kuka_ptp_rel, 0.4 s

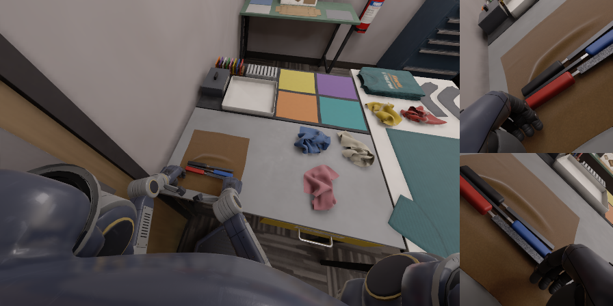R joints 39 -25 -80 96 -48 -61 40, 313 69 782, -1 0 -100, 100 10 -1, 38, tips 15 20 124, 21 73 125, 4 73 125, -12 74 121, -28 76 109. L joints -6 -30 26 115 26 -53 -23, 316 293 782, -1 0 -100, -100 0 1, 38, tips 15 -20 124, 21 -74 125, 4 -74 125, -12 -74 122, -28 -76 109. Torso joints 615. Base. Head 12 58. Camera 99 16 1462, 52 11 -85, 21 -98 0

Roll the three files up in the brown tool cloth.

R: PTP_REL {A1 -0.14, A2 0.14, A3 0.33, A4 -0.78, A5 -0.09, A6 0.68, A7 0.55}
R: GRIP(38.2)
L: PTP_REL {A1 -0.02, A2 0.16, A3 -0.22, A4 -0.90, A5 -0.04, A6 0.76, A7 -0.19}
L: GRIP(38.8)
